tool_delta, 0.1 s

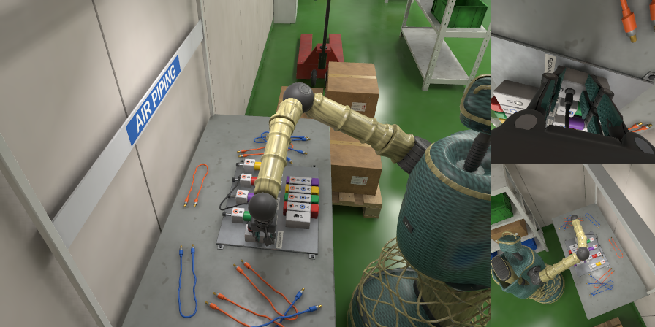R 26 1016 826, 3 94 33, -99 -2 15, 37. Base. Camera 1078, -3 64 77, 100 4 0

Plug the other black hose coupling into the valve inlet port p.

R502499487500500500500 B500500500
